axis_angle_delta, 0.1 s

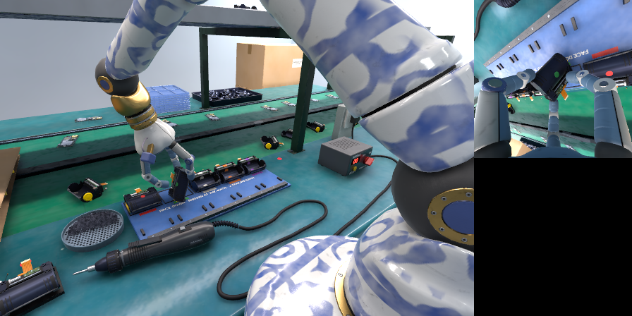R 544 55 86, -8 -36 -93, 86 45 -25, 59, tips 0 -40 146, 28 16 145, -34 22 146. Base. Camera 41 283 399, 69 -57 -44, -63 -78 3

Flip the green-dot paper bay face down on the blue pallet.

position: 1.2 -0.6 -0.1; rotation: 0.98 -0.16 -0.11 9.1; gripper: 4.4; thumb: 0.0 0.5 -0.1; index: 0.1 0.0 0.0; middle: 0.5 -0.9 -0.2
base: 0.0 0.0 0.0
